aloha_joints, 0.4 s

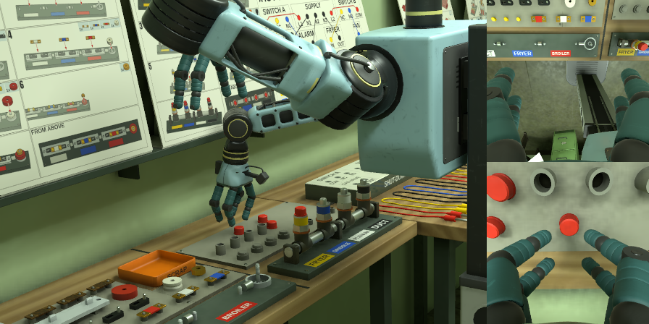R joints 68 20 -81 58 67 -74 -51, 602 -137 41, 13 0 -99, -1 100 0, 34, tips 19 -25 131, 19 25 131, -19 25 131, -19 -24 131. L joints 142 56 -110 118 -54 98 -30, 359 203 388, 0 0 -100, 0 -100 0, 112, tips 19 66 131, 19 -66 131, -19 -66 131, -19 66 131. Torso joints 736. Base. Camera -544 1279 597, 60 -77 -23, -79 -60 -5
[2.484, 0.977, -1.925, 2.065, -0.945, 1.716, -0.526, 1.00, 0.019, 0.066, 0.131, 0.019, -0.066, 0.131, -0.019, -0.066, 0.131, -0.019, 0.066, 0.131, 1.188, 0.343, -1.413, 1.015, 1.165, -1.295, -0.891, 0.31, 0.019, -0.025, 0.131, 0.019, 0.025, 0.131, -0.019, 0.025, 0.131, -0.019, -0.024, 0.131, 0.736, 0.000, 0.000, 0.000]

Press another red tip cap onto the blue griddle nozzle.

[2.483, 0.977, -1.926, 2.064, -0.945, 1.715, -0.527, 1.00, 0.019, 0.066, 0.131, 0.019, -0.066, 0.131, -0.019, -0.066, 0.131, -0.019, 0.066, 0.131, 1.186, 0.340, -1.416, 1.014, 1.158, -1.287, -0.886, 0.30, 0.019, -0.025, 0.131, 0.019, 0.025, 0.132, -0.019, 0.025, 0.131, -0.019, -0.025, 0.131, 0.736, 0.000, 0.000, 0.000]
